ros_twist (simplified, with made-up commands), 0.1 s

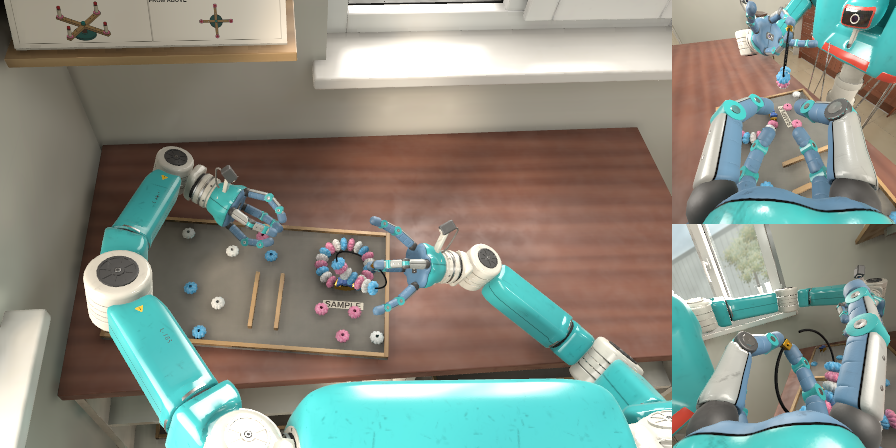R 389 74 199, -18 92 35, 39 40 -83, 6, tips 0 -9 123, 75 0 122, 0 10 123, -75 0 122. L 487 252 164, -44 -87 -24, -69 16 71, 33, tips 0 23 123, 23 0 123, 0 -23 123, -23 0 123. Base. Camera -138 196 1080, 57 -5 -82, -3 -100 4

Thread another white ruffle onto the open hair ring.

right_twist: {linear: {x: 0.000, y: 0.000, z: 0.000}, angular: {x: 0.00, y: 0.00, z: 0.00}}
right_gripper: {position: 0.000}
right_thumb: {thumb_x: 0.000, thumb_y: 0.000, thumb_z: 0.000}
right_index: {index_x: 0.000, index_y: 0.000, index_z: 0.000}
right_middle: {middle_x: 0.000, middle_y: 0.000, middle_z: 0.000}
right_ring: {ring_x: 0.000, ring_y: 0.000, ring_z: 0.000}
left_twist: {linear: {x: 0.100, y: 0.211, z: -0.093}, angular: {x: 1.21, y: -0.38, z: 0.33}}
left_gripper: {position: 0.032}
left_thumb: {thumb_x: 0.000, thumb_y: 0.000, thumb_z: 0.000}
left_index: {index_x: 0.000, index_y: 0.000, index_z: 0.000}
left_middle: {middle_x: 0.000, middle_y: 0.000, middle_z: 0.000}
left_ring: {ring_x: 0.000, ring_y: 0.000, ring_z: 0.000}
cmd_vel: {linear: {x: 0.000, y: 0.000}, angular: {z: 0.00}}
